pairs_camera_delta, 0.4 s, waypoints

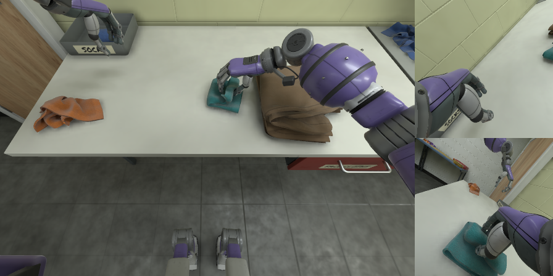R 73 -163 548, -28 40 87, -94 -29 -17, 33, tips 15 22 125, 21 70 126, 3 70 126, -13 72 123. L -281 -276 476, 0 47 88, -35 83 -44, 43, tips 15 -18 125, 21 -76 126, 4 -75 126, -12 -76 122. Base. Head 0 62. Camera 1252, 0 -47 -88

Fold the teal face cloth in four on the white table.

R: position x=-11 y=-29 z=-50 rotation rx=-2.2 ry=+10.4 rz=-5.4 grip=+15 thumb thumb_x=+0 thumb_y=-7 thumb_z=+0 index index_x=+0 index_y=+8 index_z=-1 middle middle_x=+1 middle_y=+9 middle_z=-1 ring ring_x=+1 ring_y=+6 ring_z=-1 | L: position x=+0 y=+0 z=+0 grip=+1 thumb thumb_x=+0 thumb_y=+1 thumb_z=+0 index index_x=+0 index_y=+0 index_z=+0 middle middle_x=+0 middle_y=+0 middle_z=+0 ring ring_x=+0 ring_y=+0 ring_z=+0 | base forward=+0 left=+0 turn_left=+0.0
